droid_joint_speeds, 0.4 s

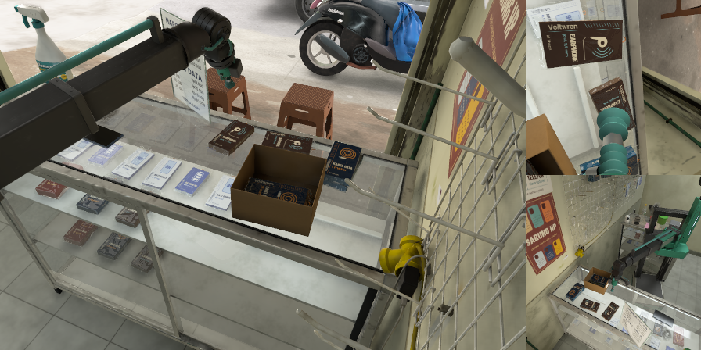R joints 36 97 155 194 9 -73 65, 792 -508 1111, 41 -11 -91, 89 -18 42, 40. Torso joints 691. Camera -67 -646 1607, 73 4 -68, 7 -100 2

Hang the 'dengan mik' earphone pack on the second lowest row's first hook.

[0.05, -0.06, 0.009, 0.008, -0.11, 0.29, -1.27, 0.00, 0.000]
